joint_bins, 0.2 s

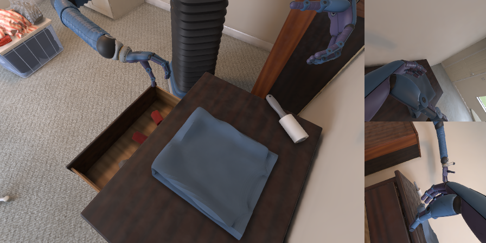R joints 31 69 -32 114 -52 33 96, 671 -312 418, 53 45 -72, 7 83 56, 65, tips 15 1 143, 23 81 142, 6 81 142, -10 82 137. L joints 133 36 -133 95 -12 2 -123, 878 48 735, 16 -98 -13, -89 -20 41, 116, tips 15 27 139, 23 -111 142, 6 -111 142, -11 -112 137. Torso joints 310. Camera 1244 -322 1007, -51 10 -85, 18 98 1

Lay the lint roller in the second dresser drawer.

151 108 118 130 74 143 173 143 128 128 128 128 128 128 128 128 128 128 128 128 128 128 128 128 128 128 128 255 128 128 128 128 128 128 128 128 128 128 128 128 128
